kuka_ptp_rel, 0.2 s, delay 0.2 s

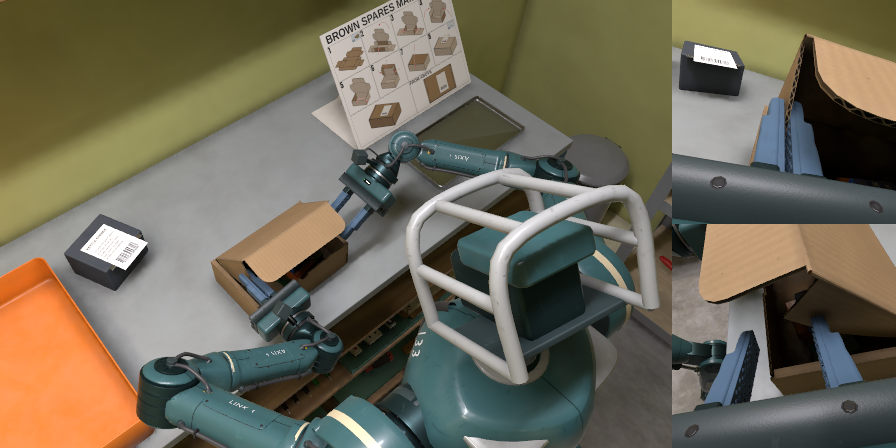R joints 61 50 -63 93 -57 61 -65, 486 -109 125, -1 86 -51, 100 2 1, 44. L joints 83 26 -124 120 -21 -105 122, 501 105 123, 100 7 5, 6 -100 7, 2. Torso joints 333. Base. Camera -105 413 1131, 46 -41 -79, -65 -76 1

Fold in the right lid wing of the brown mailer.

R: PTP_REL {A1 2.17, A2 -2.33, A3 -0.58, A4 -8.39, A5 2.37, A6 4.04, A7 5.76}
R: GRIP(94.2)
L: PTP_REL {A1 0.01, A2 0.14, A3 -0.02, A4 0.00, A5 -0.02, A6 0.14, A7 0.12}
L: GRIP(0.0)
